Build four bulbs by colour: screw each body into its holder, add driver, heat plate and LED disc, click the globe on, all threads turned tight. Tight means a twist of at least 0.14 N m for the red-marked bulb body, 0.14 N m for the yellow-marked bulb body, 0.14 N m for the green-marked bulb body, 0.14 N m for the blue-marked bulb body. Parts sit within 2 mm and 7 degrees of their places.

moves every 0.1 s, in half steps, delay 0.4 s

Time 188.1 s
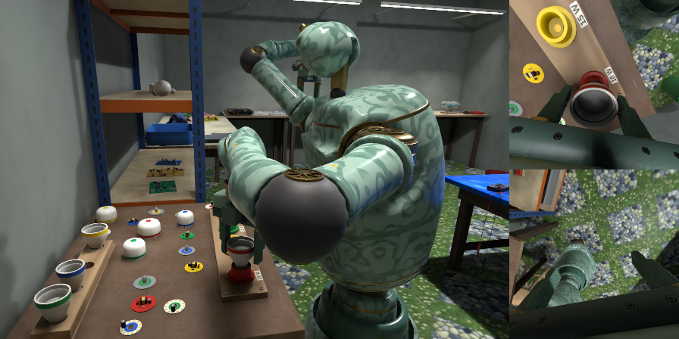C516 R555520579500600500565500576110e500482536 L497586394501600500594499465068e515530324

L501500502500396500500
L501498502502396499500
L500498500502396499500
L502500499500394500500
L502500499500402500500
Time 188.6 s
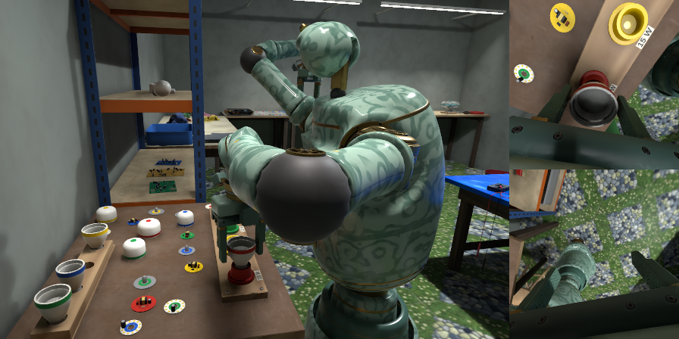C516 R555520579500600500565500576110e500482536 L497586394500600500574500567068e514525324

L500498500500438500500
hold
hold
L501500502500500500485
hold
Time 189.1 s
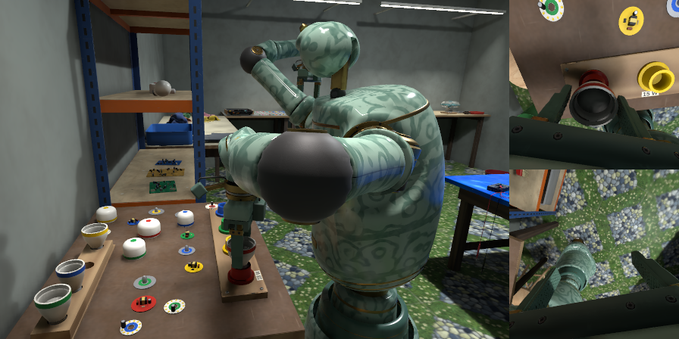C516 R556520579500600500565500576110e500482536 L497586394500600500508500600068e515520325

hold
hold
L501498502500508500500
L501500502500546500494
L501500502500584500500
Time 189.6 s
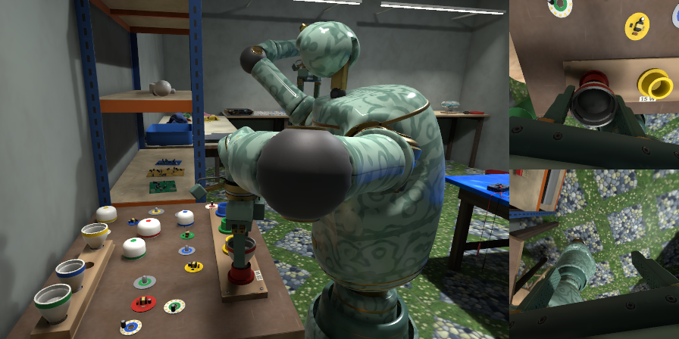C516 R555520579500600500565500576110e500482536 L497586394500600499506501600058e515520325

L501500502500602500500
L501500502500608500500
L501500502500606500500
L501500502500608500500
L501500502500608500500
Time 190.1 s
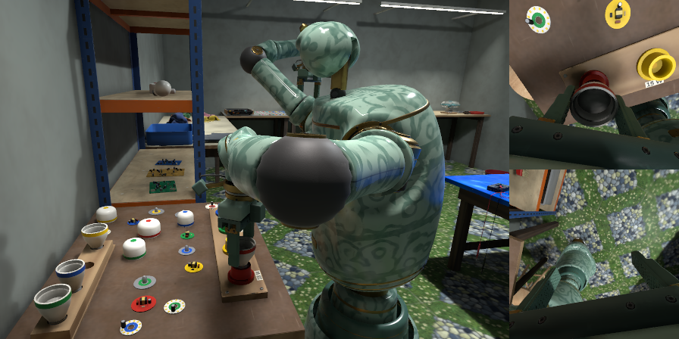C516 R555520579500600500565500576110e500482536 L497586394500600500555500583058e515523325

L501500502500606500500
L501500502500608500500
L501500502500608500500
L501500502500606500500
L501500502500606500500
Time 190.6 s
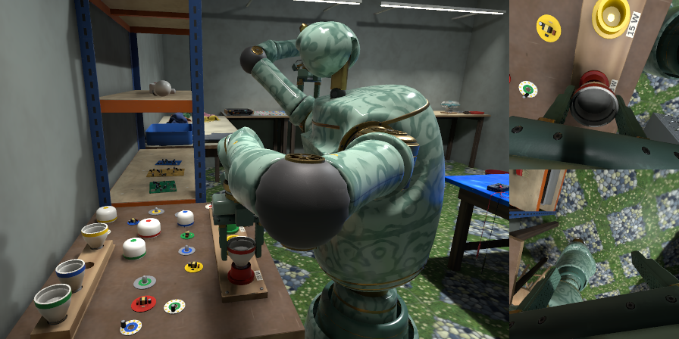C516 R555520579500600500565500576110e500482536 L497586394501600500600499500058e515528324

L501500502500608500500
L501498502500606500500
L501498502500606500500
L501498502500606500500
L501498502500606500500
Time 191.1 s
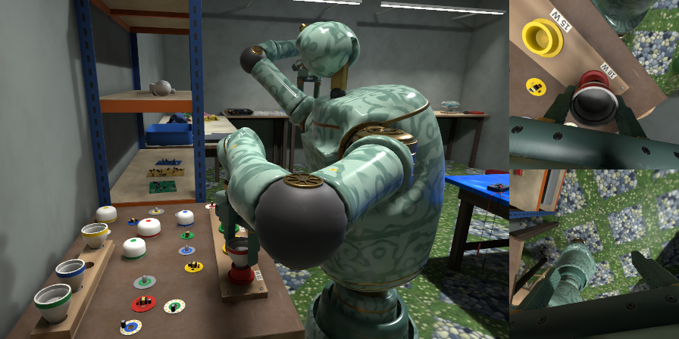C516 R555520579500600500565500576110e500482536 L497587394501600500553499415058e514534324

L501498502500606500500
L501498502500606500500
L501498502501606502500e502532506
L501498502501606502500
L501498502500606500500
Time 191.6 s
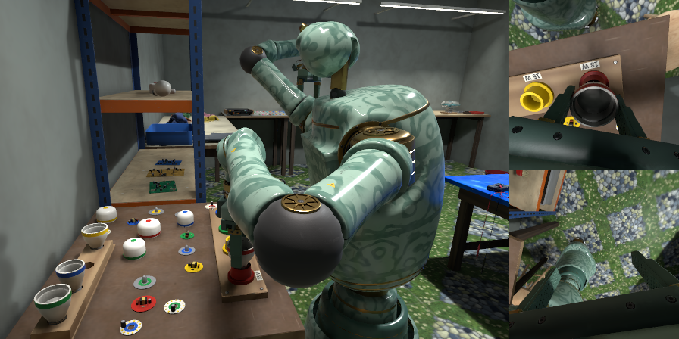C516 R555520579500600500565500576110e500482536 L497587394501600499449500414058e514540325

L501498502500604500500
L501498502500604500500
L501498502500606500500
L501498502500600500500
L503498500500564500500
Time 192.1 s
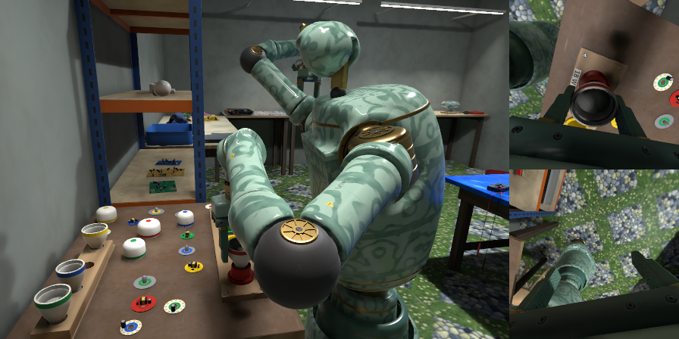C516 R555520579500600500565500576110e500482536 L497587394501600499401501486058e514547326

L503498500500528500500
hold
hold
L501498502500502500510
hold
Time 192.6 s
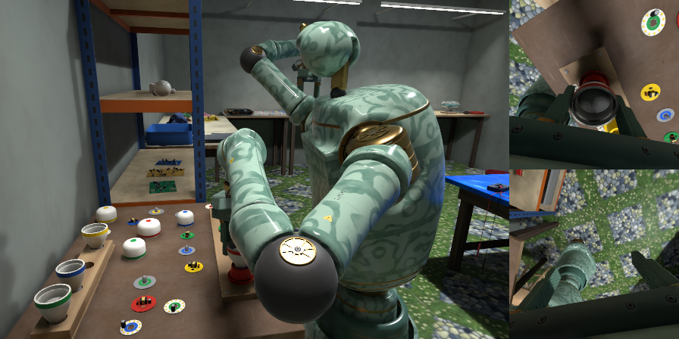C516 R555520579500600500565500576110e500482536 L497587394501600499413501550058e515552327

hold
hold
L502500499500494500500
L502500499500454500500
L500498500500412500500
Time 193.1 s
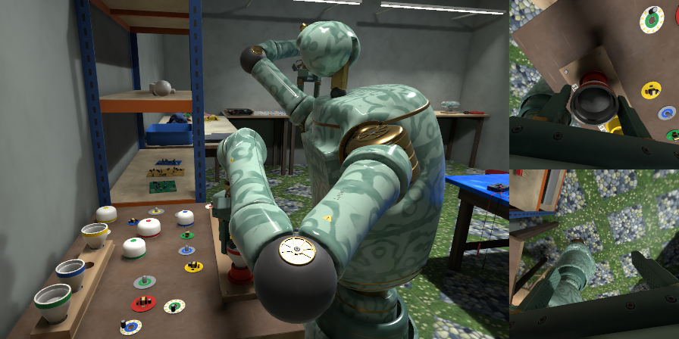C516 R556520579500600500565500576110e500482536 L497587394501600499414501550068e514552327

L500498500500392500500e499478493
L500500500500390500500
L500500500500390500500
L502498499501388502500
L503498500501392502500
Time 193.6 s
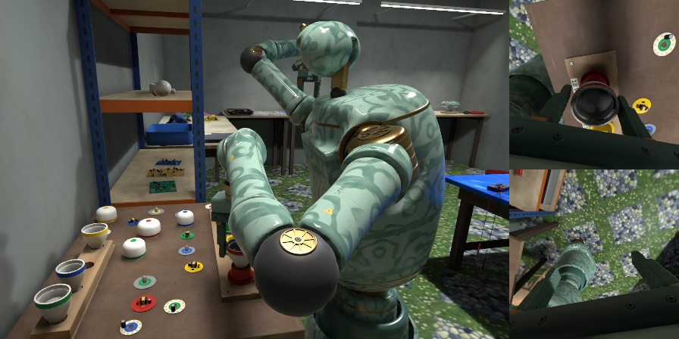C516 R556520579500600500565500576110e500482536 L497587394501600499401501488068e514548326

L501498502500392500500
L500498500500390500500
L500498500500390500500
L500500500500388500500
L500500500500388500500
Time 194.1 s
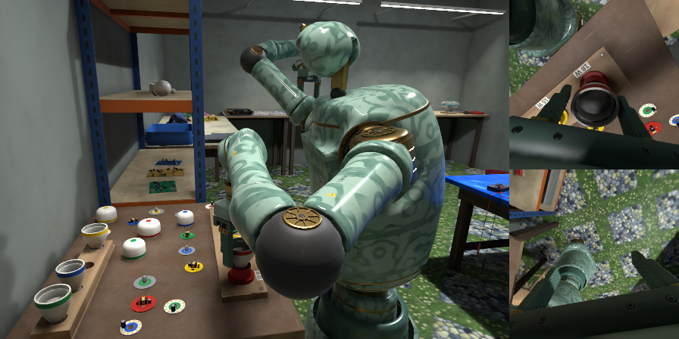C516 R555520579500600500565500576110e500482536 L497587394500600500460500408068e514541325

L502498499500390500500
L502498499500392500500
L501498502500390500500
L501498502502390499500
L500500500502390499500
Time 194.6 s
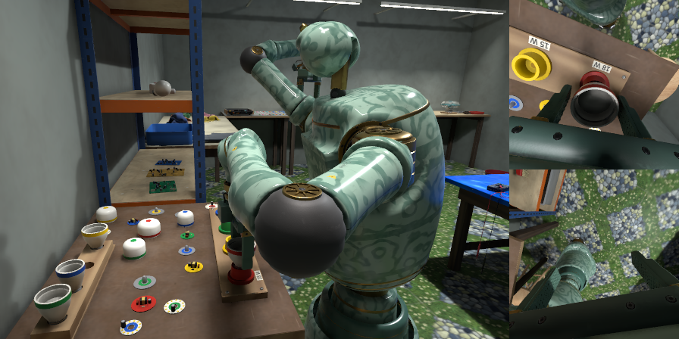C516 R555520579500600500565500576110e500482536 L497587394500600500559499420068e514534324

L500498500500398500500
L500484500500436500500
L503468500500474500500
L502456499500482500500
L496452498500474500500
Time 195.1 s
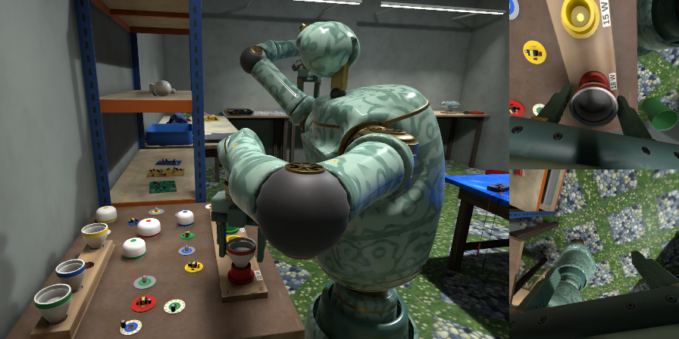C516 R555520579500600500565500576110e500482536 L497586394500600500600500504068e515529324

L475464489500468500500
L452480477500466500496
L428492467500466500500
L410496458500466500500
L403500453500466500500
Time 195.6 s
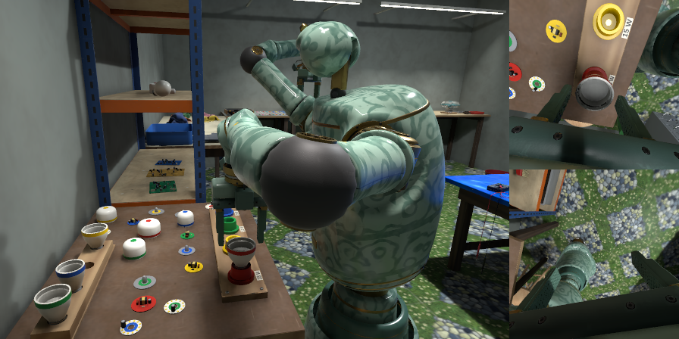C516 R556520579500600500565500576110e500482536 L495577393500600500597500525068e516521324

L403502453498468501500
L402502455498468501500
L402504455498466501500
L402506455498466501500
L402506455500466503500
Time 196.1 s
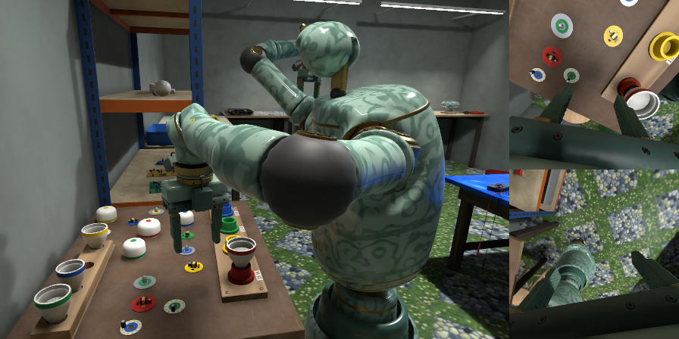C516 R556520579500600500565500576110e500482536 L471576382501600500584499554064e515522325

L402506455500466503500
L402508455498466501500
L406510456498468501500
L413510458498468504500
L429510468498466504500
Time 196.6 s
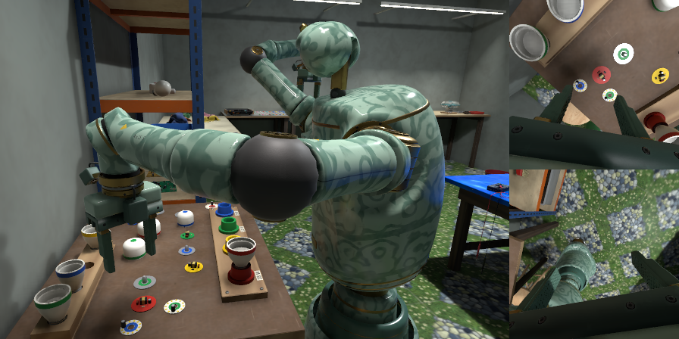C516 R556520579500600500565500576110e500482536 L442578369502600500559499581064e505523332

L449512477498468501500
L471506488498480501500
L492502496
hold
hold
